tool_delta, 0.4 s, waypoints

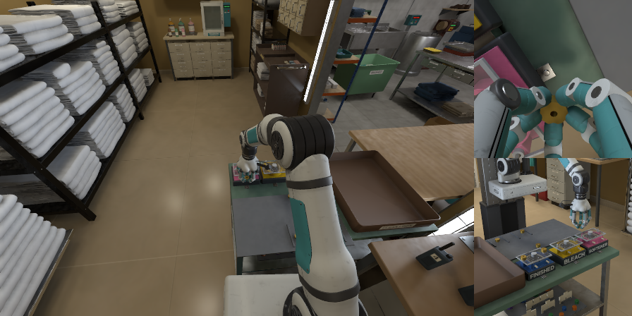R 53 725 604, 0 100 0, -98 0 -21, 20, tips 0 -16 146, 17 -5 146, 12 15 146, -11 15 146, -17 -6 146. Base. Camera 1673, 0 70 72, 100 0 0

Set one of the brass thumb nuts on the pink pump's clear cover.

R466469485500500421485t500508496i489504495m493492495r507490494l511504495 B500500500
